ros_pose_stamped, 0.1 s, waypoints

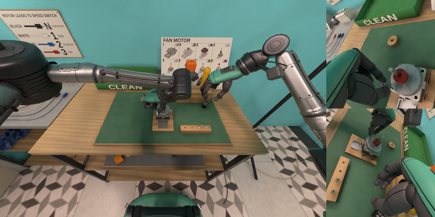R 486 -199 154, 0 0 -100, 25 97 0, 20, tips 15 29 124, 23 64 125, 6 64 125, -10 40 66, -21 39 59. L 471 29 99, 2 5 -100, -69 -73 -5, 0, tips 15 -34 124, 16 -55 126, 6 -44 72, -10 -41 64, -22 -39 58. Base. Head 0 39. Camera 149 0 454, 68 0 -74, 0 -100 0
right_pose: {position: {x: 0.4856, y: -0.1989, z: 0.1537}, orientation: {x: -0.127, y: -0.992, z: -0.001, w: 0.000}}
right_gripper: {position: 0.0200}
right_thumb: {thumb_x: 0.0148, thumb_y: 0.0294, thumb_z: 0.1244}
right_index: {index_x: 0.0234, index_y: 0.0644, index_z: 0.1252}
right_middle: {middle_x: 0.0061, middle_y: 0.0645, middle_z: 0.1253}
right_ring: {ring_x: -0.0101, ring_y: 0.0404, ring_z: 0.0658}
right_little: {little_x: -0.0212, little_y: 0.0390, little_z: 0.0595}
left_pose: {position: {x: 0.4706, y: 0.0288, z: 0.0991}, orientation: {x: -0.929, y: 0.370, z: 0.001, w: 0.029}}
left_gripper: {position: 0.0004}
left_thumb: {thumb_x: 0.0148, thumb_y: -0.0339, thumb_z: 0.1240}
left_index: {index_x: 0.0161, index_y: -0.0549, index_z: 0.1260}
left_middle: {middle_x: 0.0064, middle_y: -0.0438, middle_z: 0.0720}
left_ring: {ring_x: -0.0096, ring_y: -0.0406, ring_z: 0.0641}
left_little: {little_x: -0.0215, little_y: -0.0393, little_z: 0.0576}
base: {forward: 0.0000, left: 0.0000, turn_left: 0.000}
head: {pan: 0.002, tilt: 0.681}

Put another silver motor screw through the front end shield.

right_pose: {position: {x: 0.4849, y: -0.1981, z: 0.1536}, orientation: {x: -0.127, y: -0.992, z: -0.001, w: 0.000}}
right_gripper: {position: 0.0210}
right_thumb: {thumb_x: 0.0150, thumb_y: 0.0288, thumb_z: 0.1244}
right_index: {index_x: 0.0237, index_y: 0.0649, index_z: 0.1256}
right_middle: {middle_x: 0.0062, middle_y: 0.0646, middle_z: 0.1250}
right_ring: {ring_x: -0.0105, ring_y: 0.0407, ring_z: 0.0645}
right_little: {little_x: -0.0216, little_y: 0.0400, little_z: 0.0582}
left_pose: {position: {x: 0.4705, y: 0.0280, z: 0.0966}, orientation: {x: -0.929, y: 0.370, z: 0.001, w: 0.030}}
left_gripper: {position: 0.0006}
left_thumb: {thumb_x: 0.0144, thumb_y: -0.0365, thumb_z: 0.1243}
left_index: {index_x: 0.0162, index_y: -0.0522, index_z: 0.1246}
left_middle: {middle_x: 0.0064, middle_y: -0.0438, middle_z: 0.0719}
left_ring: {ring_x: -0.0096, ring_y: -0.0406, ring_z: 0.0640}
left_little: {little_x: -0.0213, little_y: -0.0393, little_z: 0.0574}
base: {forward: -0.0004, left: -0.0002, turn_left: 0.000}
head: {pan: -0.002, tilt: 0.682}
